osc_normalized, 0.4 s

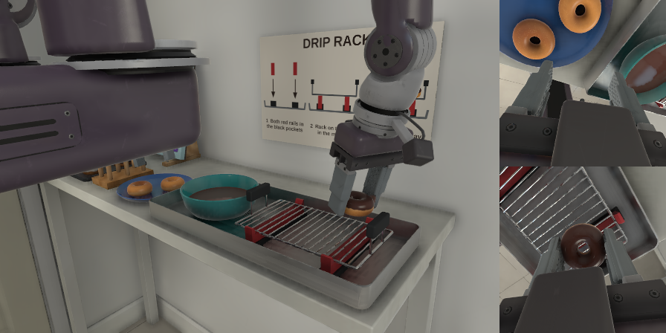R 358 -261 88, 10 25 -96, 90 -43 -2, 50. L 306 185 99, 3 -25 -97, 35 -90 24, 71. Base. Camera -111 -473 298, 71 64 -29, 66 -75 -4

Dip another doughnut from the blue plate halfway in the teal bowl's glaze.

[-0.004, -0.005, -0.026, -0.046, 0.000, 0.001, -0.07, -0.051, 0.277, -0.204, 0.324, 0.038, -0.022, -0.52, 0.000, 0.000, 0.000]
